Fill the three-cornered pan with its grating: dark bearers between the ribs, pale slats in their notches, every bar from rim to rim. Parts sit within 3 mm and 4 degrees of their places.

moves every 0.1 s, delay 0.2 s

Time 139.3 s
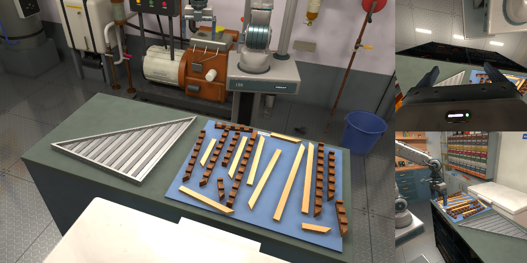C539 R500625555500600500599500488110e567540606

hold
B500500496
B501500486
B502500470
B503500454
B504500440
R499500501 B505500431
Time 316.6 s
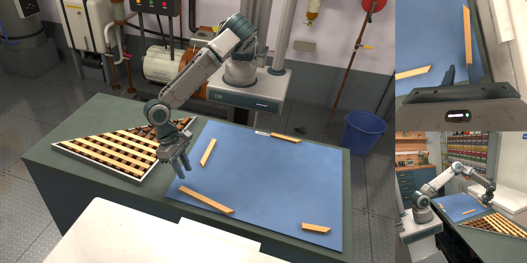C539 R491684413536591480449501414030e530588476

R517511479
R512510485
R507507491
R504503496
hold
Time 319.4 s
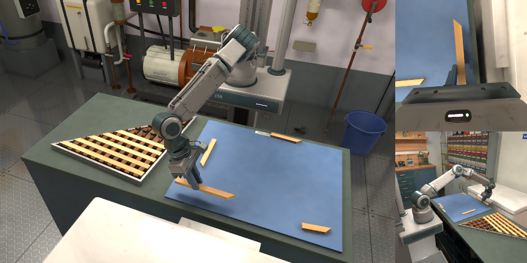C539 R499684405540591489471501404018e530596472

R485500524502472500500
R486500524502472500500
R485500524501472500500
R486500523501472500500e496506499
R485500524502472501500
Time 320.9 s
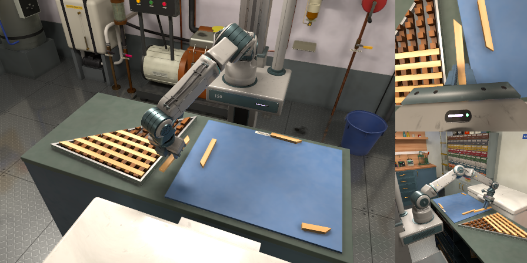C539 R478684439512591539590506458018e527595473

R485500523500472502500
R485500524500472501500
R485499523500472501500
R485499523500472501500
R486500523500472501500
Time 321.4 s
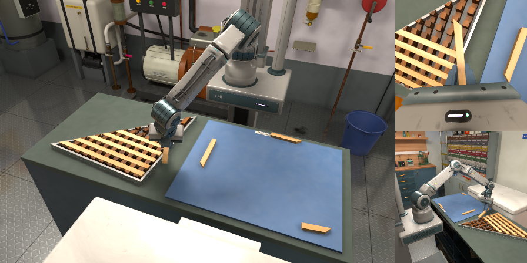C539 R469684452488591539599509510018e533583478

R486500524500472501500e507479514
R485500524500472501500
R486500524499472501500
R486501523499472501500
R486502522499472501500
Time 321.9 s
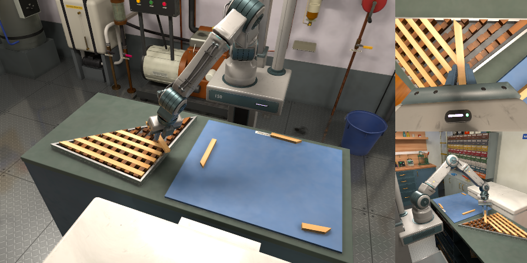C539 R463684462471591530585510552018e535574484

R487504520500472501500
R490506517499476500500
R492506514499480500500
R494506510499487500500
R496506507500493500500
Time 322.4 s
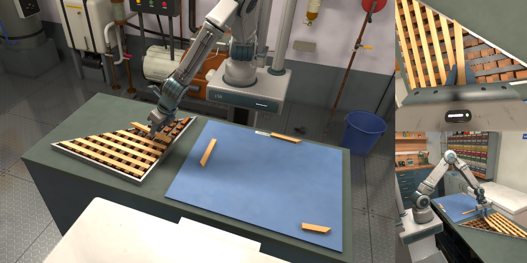C539 R457685472460591511553513584018e531565493

hold
hold
R500500500500500500500
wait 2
R500503500
R500506500
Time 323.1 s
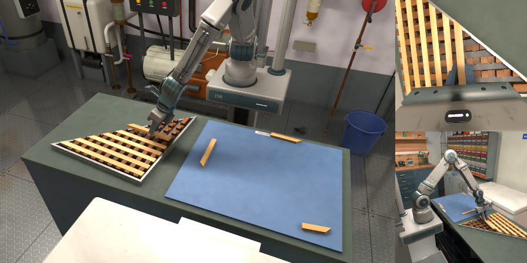C539 R455687475459591507545513588018e528564495

R500508500
R500506501
R501503502
R501502503501500500500
R501503502507500498500
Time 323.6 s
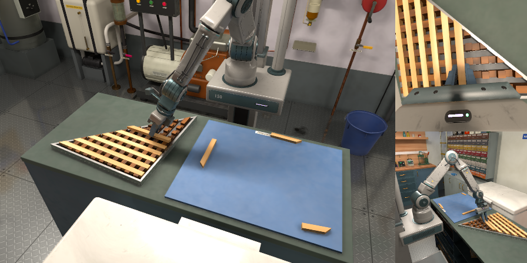C539 R455690475459591507545513588018e528566494

R500505499512500496500
R500505497511500496500
R501504498
R501504499500500499500
R501504499498500499500
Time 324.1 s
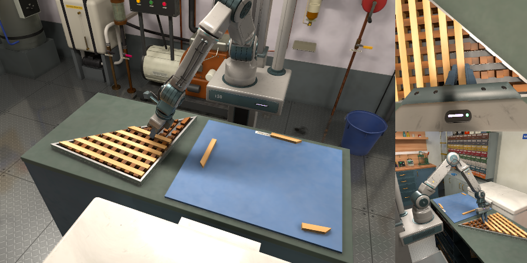C539 R456692475463591519545499589018e526570490

R500503500
hold
hold
R500502500500500500512
hold
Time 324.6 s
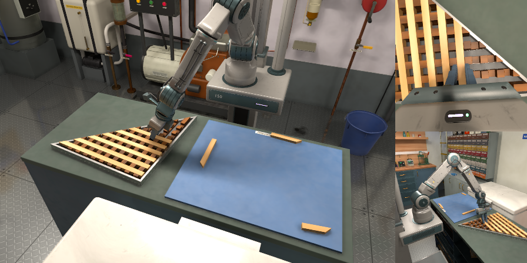C539 R456693475464592518545500589018e525570491

hold
hold
R500497500
R500492500
R500485500
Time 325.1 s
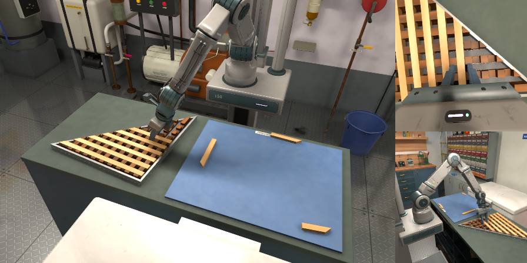C539 R456693475464592518545500589030e525570490

R500481500
R502481499500502500500
R506484498500507500500
R512489496500512500500e512498498
R517493494500517500500e514502493
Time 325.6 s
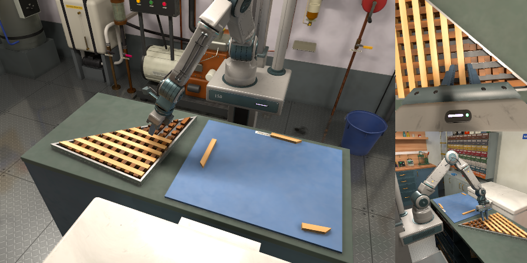C539 R457685474465592519549500587030e527565495

R522496492500519500500e515505491
R525498491500520500500e515506491
R527500491500520500500e514507490
R527500491500520500500
R528500491500520499500
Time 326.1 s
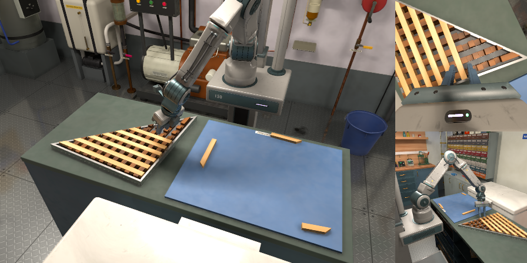C539 R468683471473592529573500568030e535567491

R527500491500521500500
R527500491500521500500
R528501490500520500500
R528500491500520499500
R528500491500520499500
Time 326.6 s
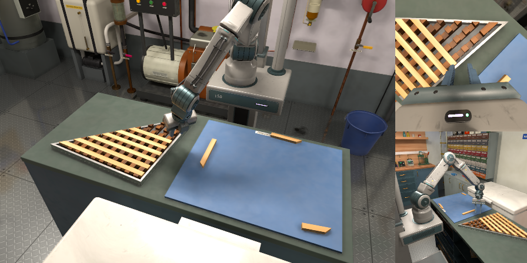C539 R480683466483592537591500541030e539569488

R527500491500520500500
R527500491500520500500
R528501490500520500500e510506494
R527501490500520499500e509506495
R527503491500520499500
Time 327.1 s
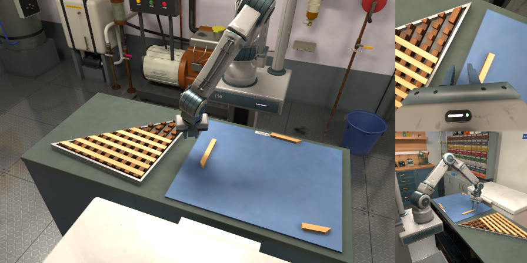C539 R494683462497592540600500507030e543571486

R525505492500521499500
R522508493500519500500
R518510494500516500500
R514510495500512500500
R509510497500507499500
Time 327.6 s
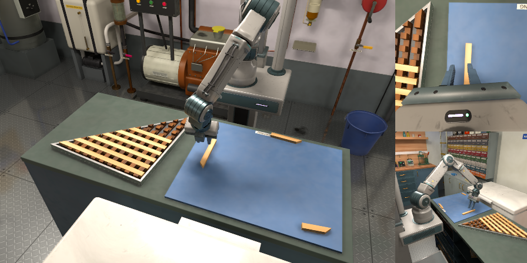C539 R507685458511591539596500473030e547574483

R505508498500503499500
hold
R501500500
hold
hold
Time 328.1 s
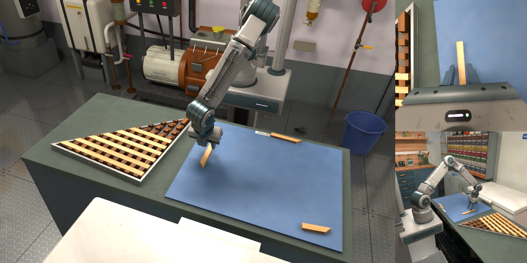C539 R510689457516591538593499464030e547576481

R500506500
R500511500
R500514500
R500513500
R500510501
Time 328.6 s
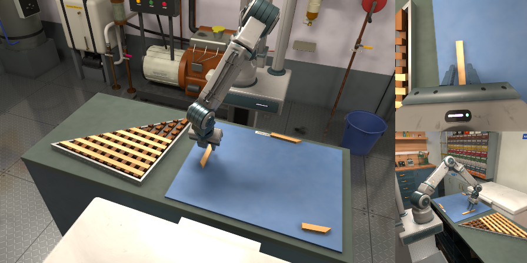C539 R510692456515591538594499465030e547577481

R500506500
hold
R500501500
R500500500500500501470
hold
R500500500500500500500
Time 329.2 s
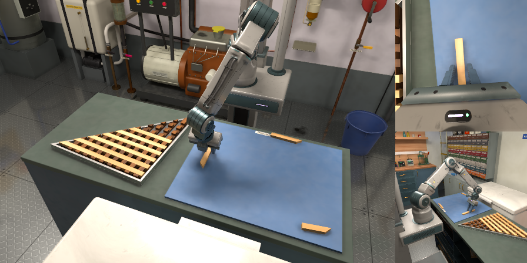C539 R510695457515591538594499465030e546580479

hold
R500499500
R500494500
R500487500
R500480500
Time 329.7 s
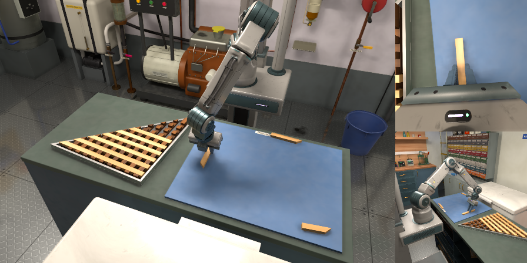C539 R510695457515591538594499465018e547579479

R499477501500501500500
R496479502500505500500e501489508
R492483504500510499500e497492506
R488490506500515499500
R484494508499519499500
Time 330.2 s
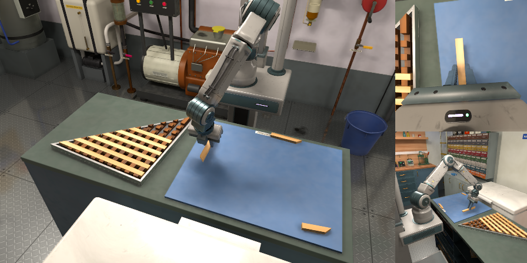C539 R509686457517591537592499461018e547574483

R481497511499521498500
R478498512499521498500
R477500513499521499500
R477501512499521499500
R477500512498521499500
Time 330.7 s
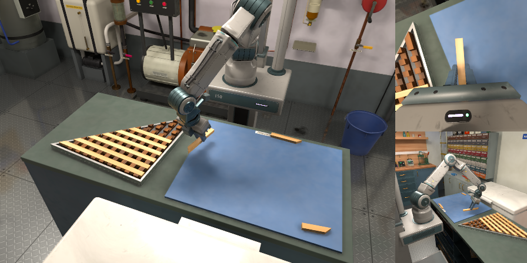C539 R500683462530591528574496433018e537573485

R477500512498521499500
R477500513499521500500
R477500513499521500500e483501504
R477500512499521499500e483502504
R477500512498521499500e483501505
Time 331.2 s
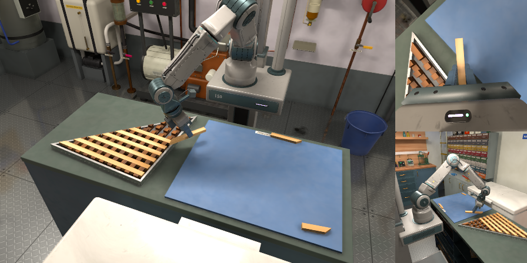C539 R489683468539591513545494411018e527573487

R477500512498521500500
R478500512498521500500
R478500512498521500500
R477500512498521500500
R477500512499521500500
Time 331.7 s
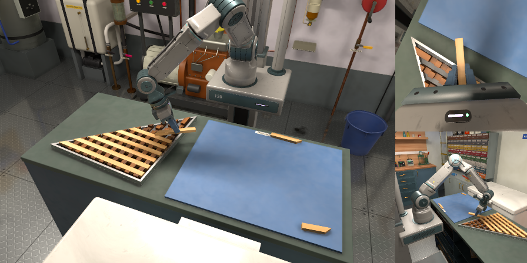C539 R479683473541591498513491401018e520573490

R477501512499521500500
R479503511498521500500
R480504511498521501500
R484505509499518501500e491503503
R487506507499515501500e493504500
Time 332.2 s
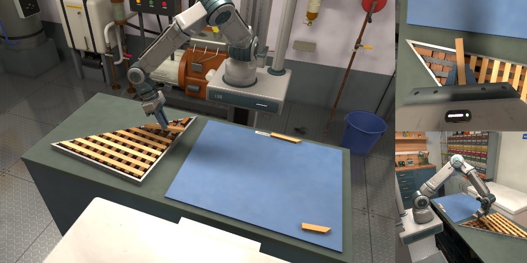C539 R467684479538591480477489403018e512573494

R491506504499510500500
R493505503499506500500
R496503502500502500500
hold
hold
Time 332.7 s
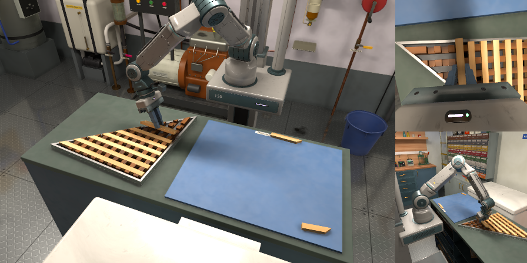C539 R461687482531590471455487411018e508574495

R501500500
hold
R501502500
R501506500
R501508500
R500507500
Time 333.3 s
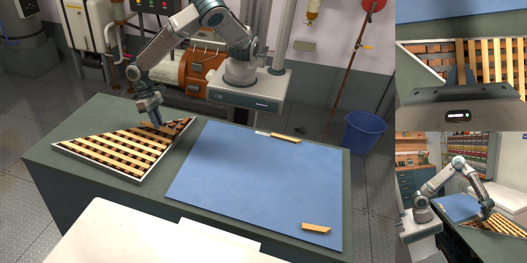C539 R461688482531590471455487412018e508575494

R500504501
R501502503
R501502503504500499500
R500504501510500497500
R500506498512500496500
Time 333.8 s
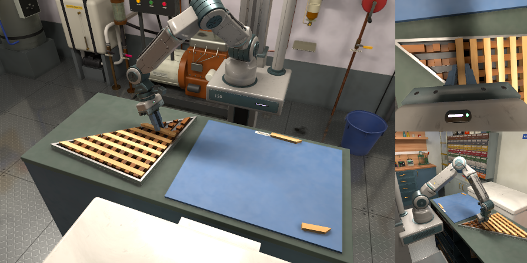C539 R461690483531590471455487412018e507576494

R501506497508500498500
R502504499502500499500
R501503499499500499500
R500503500499500498500
hold
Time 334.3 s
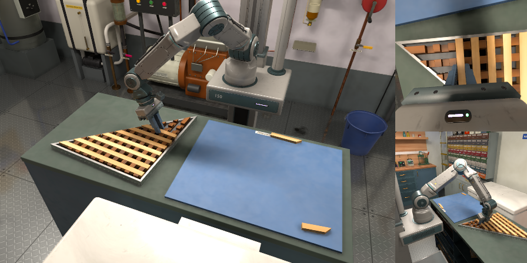C539 R462693483535592482455500411018e508581490

R500501500
hold
hold
R501501500500500500512
hold
hold
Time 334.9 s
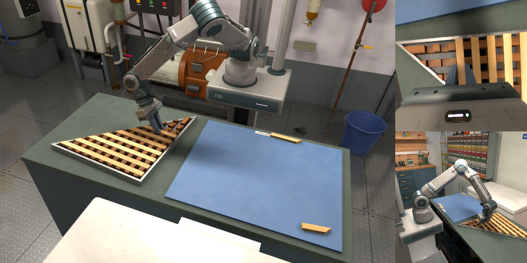C539 R462693483537591481455500411026e507581490

hold
R500497500
R500492500
R500486500
R500481500
R502480500500497500500
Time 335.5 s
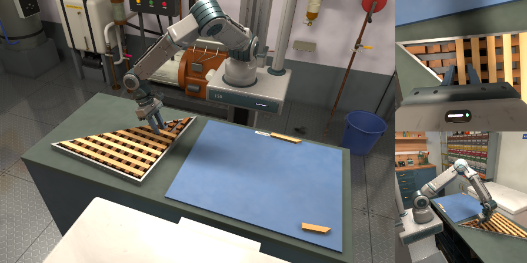C539 R462692482537591481455500411030e507580490

R507483499500492500500
R514488499500486500500
R520493499500481500500e515494497
R525496499500478500500
R529499499500476500500
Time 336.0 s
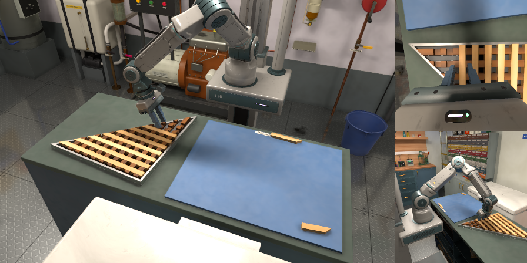C539 R465684482538591485464500407030e511575492

R532500499500476500500
R532500499500476500500
R532500500501477500500
R532500499501477500500
R532500499500477499500
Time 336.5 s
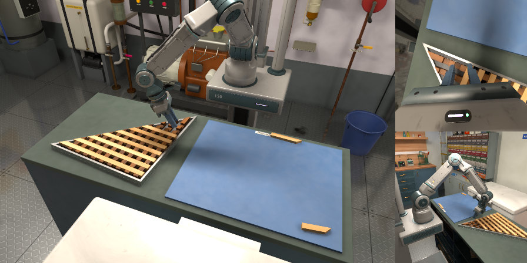C539 R480683482540591503508499400030e523570491

R532500499500476499500e525493500
R532500500500476500500e526493500
R532500499500476500500
R532500499500477500500
R532500499500477500500
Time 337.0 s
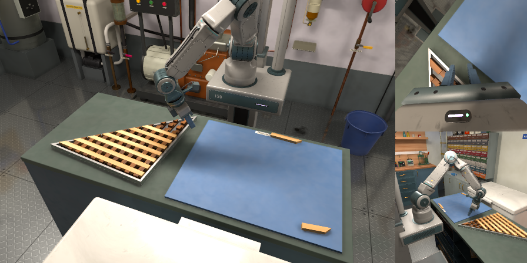C539 R497683481536591519547500412030e535566492

R533500499500477500500
R532500499500476500500
R531500499500476500500
R532500499500477500500
R532500499500477500500
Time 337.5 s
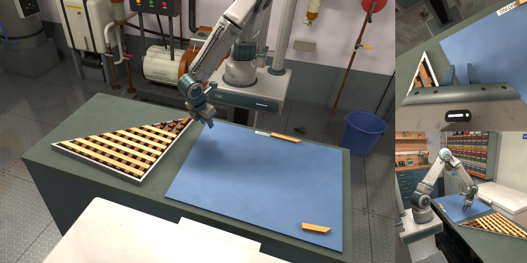C539 R511683481527591530575500434030e545562494

R532500499501477500500e526496507
R532500498500477500500e526496508
R533500499500476500500
R532499499500476500500
R531499499500477500500
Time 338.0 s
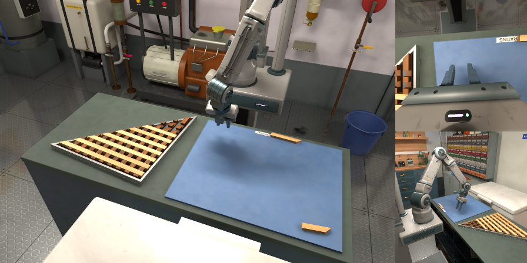C539 R527683480512591539595500470030e557560498

R532500499500477500500
R532500499500477500500
R532500499500476499500
R532500499500477499500
R532500499500477500500
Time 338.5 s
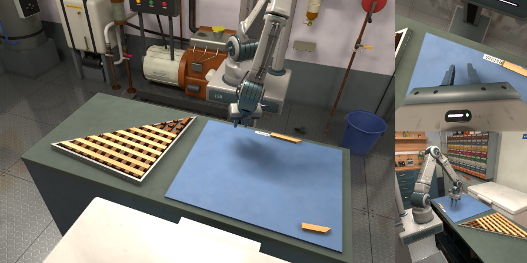C539 R545683480494592540599500514030e569557505

R532500499500477500500
R532500498500476500500
R532500498500476500500e521501511
R532500499500477500500
R532501499500477500500
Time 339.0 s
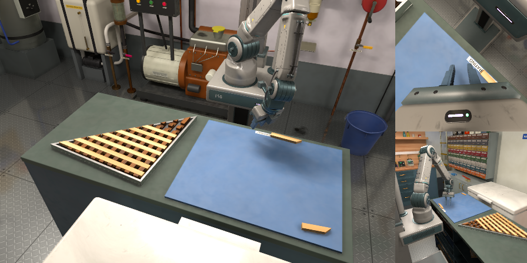C539 R560683480481592535587499549030e576556509

R530503499500477500500
R529506499500476500500
R526508499500478500500
R521510499500481500500
R515510499500487500500
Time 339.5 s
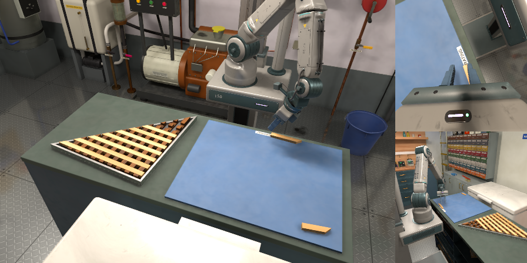C539 R575684479468591525560500580030e585557514

R511510500500492499500
R507507500500496499500
hold
hold
hold
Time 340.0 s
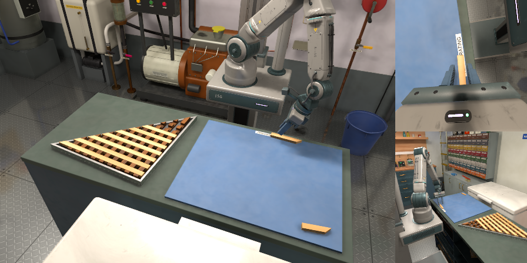C539 R583689479464592517542499591030e591560514

R499506500
R498511500
R499514500
R499513500
R500509501
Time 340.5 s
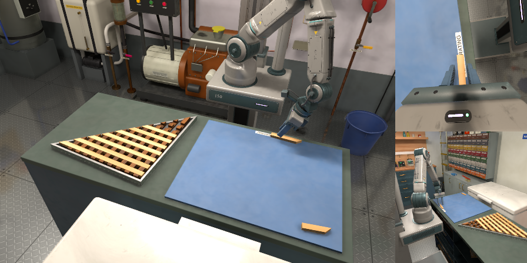C539 R583692479464592517541499591030e592561513

R500506500500500500470
hold
hold
hold
R500499500
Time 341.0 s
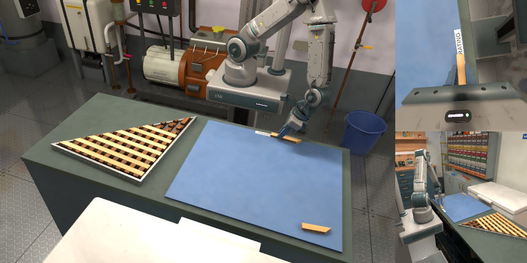C539 R583695479464592518542499591018e593564510

R500494500
R500488500
R499481500
R498477500500501500500e493487514
R495479501500506500500e491489511
R490484502501513500500
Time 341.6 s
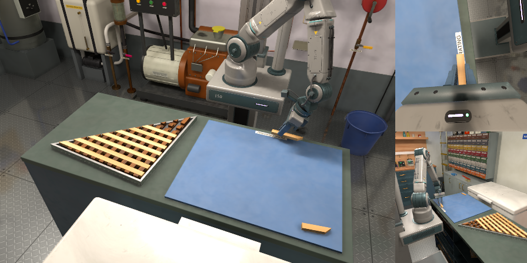C539 R582688479464592517542499591018e591560514

R481490502501520500500
R475494501501525500500
R470497503501528499500
R467499503501528499500
R466500503501528499500
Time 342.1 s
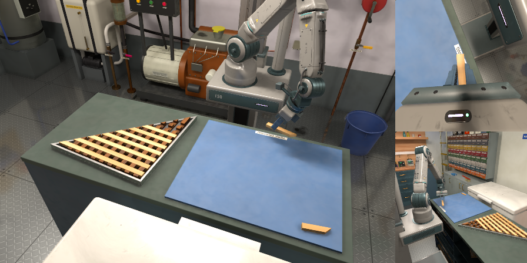C539 R573683480473592530570498571018e583557512

R466500502501528499500
R466500503501528499500
R465500503500528499500
R465500503500527499500e480501490
R465500502500527499500
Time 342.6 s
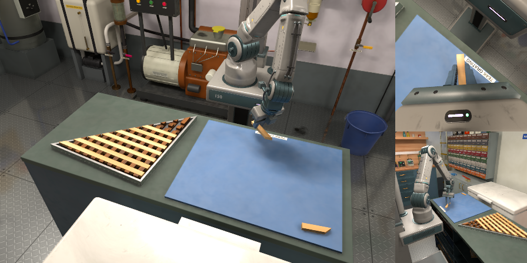C539 R558683481490591539594496535018e574557507

R466500503500527499500
R466500503500528500500
R465500503500528499500
R465500502500528499500
R465500502500528499500
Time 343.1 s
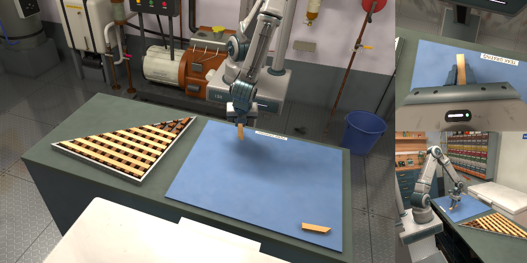C539 R540683482510591539599495487018e563557502

R466499503500528499500
R466500503499527499500e476504493
R466500503499527499500
R466500503499528500500
R465500502499528500500
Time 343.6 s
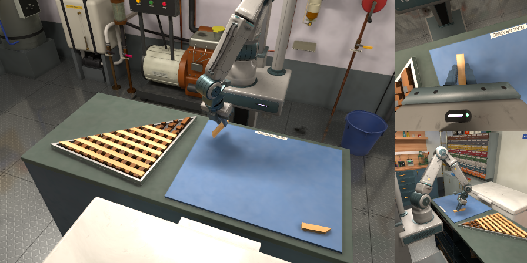C539 R523683483529591529582492443018e549559498

R465500503499528499500
R466500503499527499500
R466500502499528500500
R466500502499528500500
R465500503499528500500e478507499
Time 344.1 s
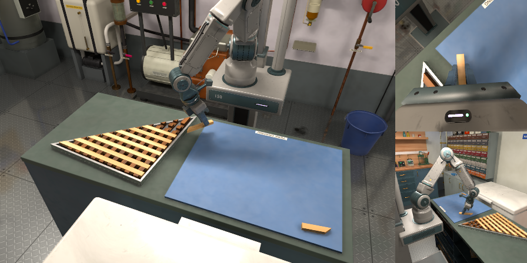C539 R504683485541591509541490409018e534562497

R465500503499527500500e479507499
R466500502498527500500e479506501
R466501502498528500500
R468502503499528500500
R471503503499527500500
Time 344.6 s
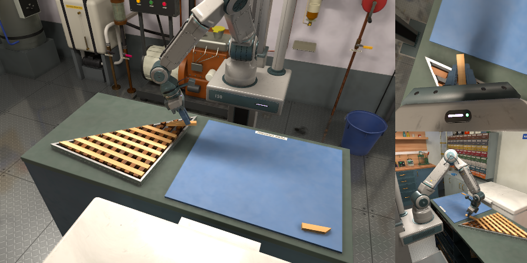C539 R488684486541591489499489401018e525564497

R476505502499524501500
R480507501499520501500
R485507501499513501500
R490506500500507500500
R495503500500503500500
